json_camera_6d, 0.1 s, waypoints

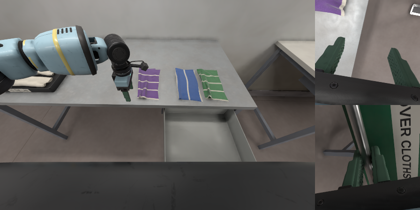R 248 370 496, 2 -51 86, 1 -86 -51, 14. L -134 -58 523, -1 58 81, -1 81 -58, 69. Base. Head 0 55. Camera 1308, 0 -57 -82
{"right": {"position": [0.248, 0.370, 0.496], "rotation": [-1.000, -0.016, 0.016, 0.006, -0.862, -0.507], "gripper": 0.014}, "left": {"position": [-0.134, -0.058, 0.523], "rotation": [1.000, 0.009, 0.003, -0.005, 0.812, -0.583], "gripper": 0.069}, "base": [0.000, 0.000, 0.000], "head": [-0.001, 0.960]}

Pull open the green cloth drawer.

{"right": {"position": [0.248, 0.375, 0.490], "rotation": [-1.000, -0.016, 0.015, 0.006, -0.861, -0.509], "gripper": 0.000}, "left": {"position": [-0.134, -0.058, 0.522], "rotation": [1.000, 0.005, 0.007, 0.000, 0.813, -0.582], "gripper": 0.069}, "base": [-0.001, 0.000, 0.000], "head": [0.013, 0.951]}
